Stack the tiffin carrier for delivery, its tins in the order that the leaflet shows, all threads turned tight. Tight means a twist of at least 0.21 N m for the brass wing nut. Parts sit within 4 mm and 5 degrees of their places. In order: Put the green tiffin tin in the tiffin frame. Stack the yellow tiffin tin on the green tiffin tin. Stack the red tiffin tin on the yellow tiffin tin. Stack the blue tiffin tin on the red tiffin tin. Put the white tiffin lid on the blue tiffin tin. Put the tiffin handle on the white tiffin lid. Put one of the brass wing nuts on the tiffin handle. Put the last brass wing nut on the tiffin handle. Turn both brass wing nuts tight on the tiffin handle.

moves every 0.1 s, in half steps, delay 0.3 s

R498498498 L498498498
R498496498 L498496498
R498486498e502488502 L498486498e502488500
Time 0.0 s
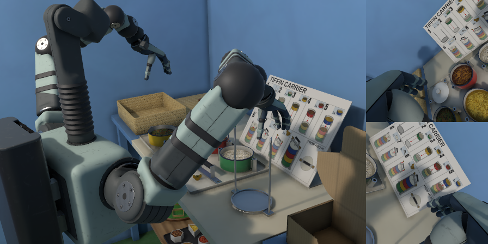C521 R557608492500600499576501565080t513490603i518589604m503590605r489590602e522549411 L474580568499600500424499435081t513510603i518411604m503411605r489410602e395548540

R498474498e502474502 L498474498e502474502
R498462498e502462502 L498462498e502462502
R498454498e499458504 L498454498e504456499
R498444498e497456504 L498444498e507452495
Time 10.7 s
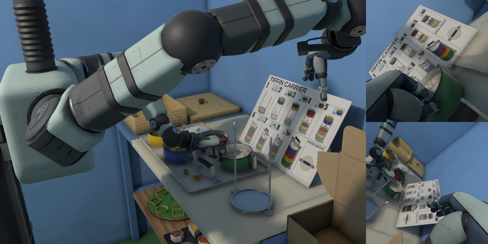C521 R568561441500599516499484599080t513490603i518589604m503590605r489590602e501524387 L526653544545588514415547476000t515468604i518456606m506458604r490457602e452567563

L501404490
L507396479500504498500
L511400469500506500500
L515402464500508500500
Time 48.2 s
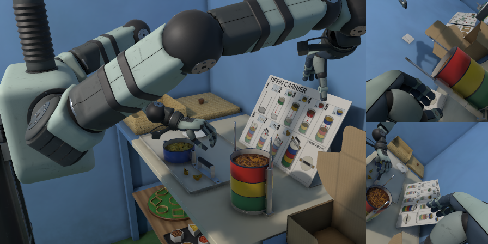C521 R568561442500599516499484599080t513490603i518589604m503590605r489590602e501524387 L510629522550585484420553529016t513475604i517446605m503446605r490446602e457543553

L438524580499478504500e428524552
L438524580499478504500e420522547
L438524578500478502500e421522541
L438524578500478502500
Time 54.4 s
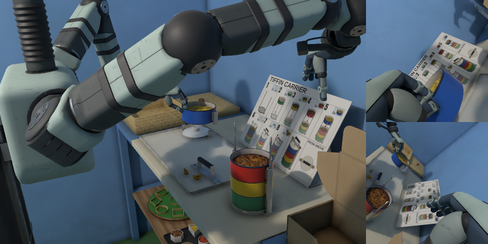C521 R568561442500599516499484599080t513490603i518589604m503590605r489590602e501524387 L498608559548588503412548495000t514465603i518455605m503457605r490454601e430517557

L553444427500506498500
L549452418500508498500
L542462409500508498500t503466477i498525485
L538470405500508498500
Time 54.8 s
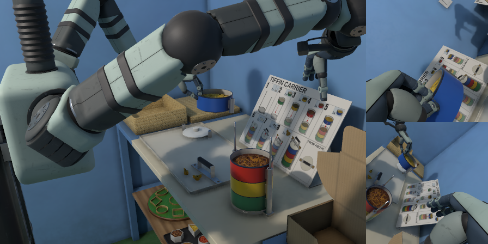C521 R568561441500599516499484599080t513490603i518589604m503590605r489590602e501524387 L511594546548588502412548499000t514465603i518456605m503457605r490454601e435505539

L531482399500508498500
L527490399500508498500
L524494396500508498500
L521498398500508498500e517502426
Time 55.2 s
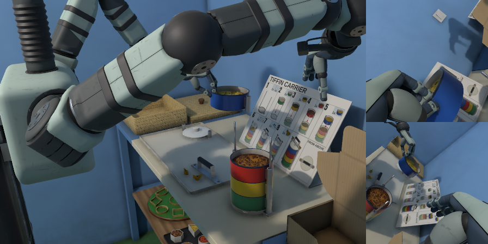C521 R568561441500599516499484599080t513490603i518589604m503590605r489590602e501524387 L520589525548588500412548504000t514465603i517456605m503458605r490454601e440500520

L519500402500508498500e512502461
L516498409500508498500e509504491
L513498429500506498500e510506503
L508496449500504498500e509508505
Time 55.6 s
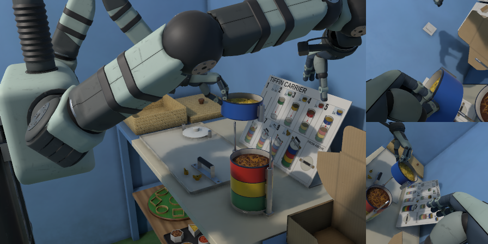C521 R568561441500599516499484599080t513490603i518589604m503590605r489590602e501524387 L525589503548588497413548509000t514465603i517456605m503457605r490454601e443500505

L502496472e508506503
Lt502466478m502514492r500503499
hold
hold
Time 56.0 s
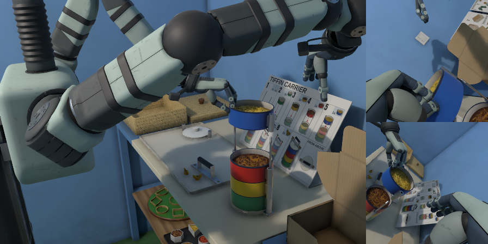C521 R568561441500599516499484599080t513490603i518589604m503590605r489590602e501524387 L528589491548588496413548512000t514465603i517456605m503457605r490454601e444500506

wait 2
L495496503
hold
L495496503
hold
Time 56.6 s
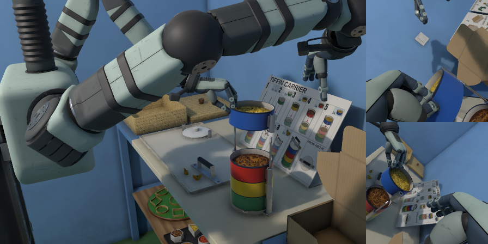C521 R568561441500599516499484599080t513490603i518589604m503590605r489590602e501524387 L528589491548588496413548512000t514465603i517456605m503458605r490454601e444500506

hold
L496508501503506490500
L494518501508512485500
L495514503508508489500
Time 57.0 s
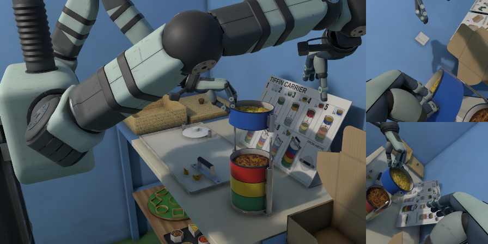C521 R568561441500599516499484599080t513490603i518589604m503590605r489590602e501524387 L528589492548588496413548512000t514465603i517456605m503458605r490454601e444500506

hold
Lt501466478m501514491r500504498
hold
hold
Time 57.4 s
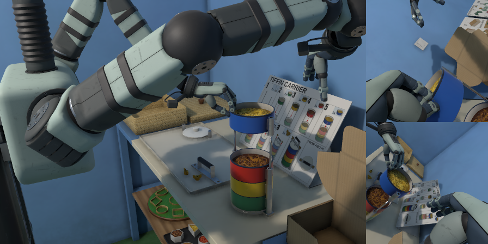C521 R568561441500599516499484599080t513490603i518589604m503590605r489590602e501524387 L528592492553585497417553519000t514465603i517456605m503458605r490454601e448503508

Lm500513492
L496498499498500498500
L494502499
L494504497
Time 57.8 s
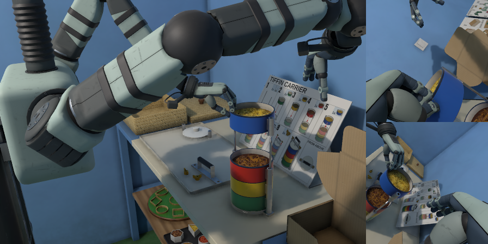C521 R568561441500599516499484599080t513490603i518589604m503590605r489590602e501524387 L528591492553585497417553519000t514466603i517456605m504458605r489454601e448503508

L494504497501500496500
L496506499
L496506501
L496506501
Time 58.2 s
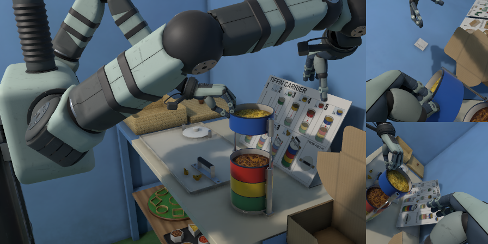C521 R568561441500599516499484599080t513490603i518589604m503590605r489590602e501524387 L527593491553584496417553519000t514466603i517456605m505458605r489454601e449504508

L496506501
L496504501
hold
hold
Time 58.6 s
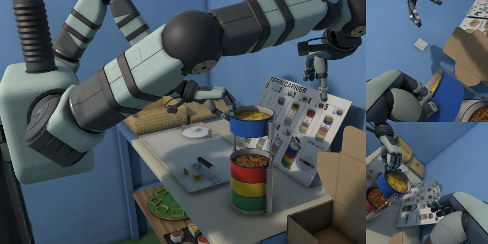C521 R568561441500599516499484599080t513490603i518589604m503590605r489590602e501524387 L527595491554584496418554519000t514466603i517456605m505458605r489454601e450505508

hold
L498516502
L498538502t500467479r501505498
L498554502
